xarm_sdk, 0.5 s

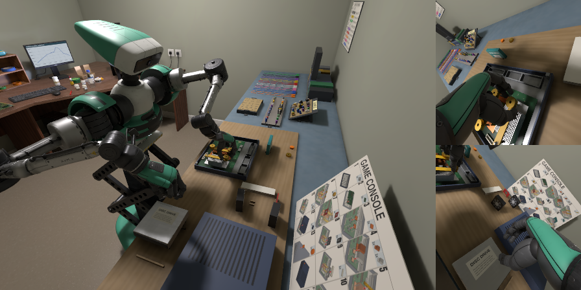R 398 -324 163, 0 0 -100, 91 42 0, 32, tips 15 23 125, 23 71 126, 6 70 126, -10 40 66, -22 39 60. L 470 24 79, 0 0 -100, -62 -78 0, 30, tips 15 -24 124, 24 -70 125, 6 -69 125, -10 -40 66, -21 -39 60. Base. Camera 698 -702 644, -29 78 -55, 94 34 -1
right.set_servo_cartesian([397.8, -324.0, 162.9, 179.8, 0.1, 114.6])
right.set_gripper_position(284)
right.move_thumb(15.2, 23.3, 124.6)
right.move_index(23.3, 70.7, 125.9)
right.move_middle(5.8, 70.1, 125.5)
right.move_ring(-9.9, 40.1, 66.4)
right.move_little(-21.6, 38.8, 59.6)
left.set_servo_cartesian([469.6, 24.3, 78.7, 179.8, -0.2, -38.4])
left.set_gripper_position(266)
left.move_thumb(14.8, -24.3, 124.3)
left.move_index(23.7, -69.6, 125.5)
left.move_middle(6.3, -69.2, 125.1)
left.move_ring(-9.9, -40.1, 66.4)
left.move_little(-21.4, -38.7, 59.6)
base.move(0.0, 0.0, 0.0)

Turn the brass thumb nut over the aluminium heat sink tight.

right.set_servo_cartesian([397.9, -323.8, 163.2, 179.8, 0.1, 114.6])
right.set_gripper_position(281)
right.move_thumb(15.4, 23.4, 124.6)
right.move_index(23.3, 70.6, 125.9)
right.move_middle(5.8, 70.2, 125.5)
right.move_ring(-9.9, 40.0, 65.9)
right.move_little(-21.4, 38.7, 59.7)
left.set_servo_cartesian([467.9, 23.7, 78.3, 180.1, 0.3, -11.5])
left.set_gripper_position(23)
left.move_thumb(16.3, -40.3, 120.8)
left.move_index(23.0, -59.8, 123.6)
left.move_middle(6.3, -60.4, 122.4)
left.move_ring(-9.9, -40.1, 63.4)
left.move_little(-20.9, -39.2, 57.1)
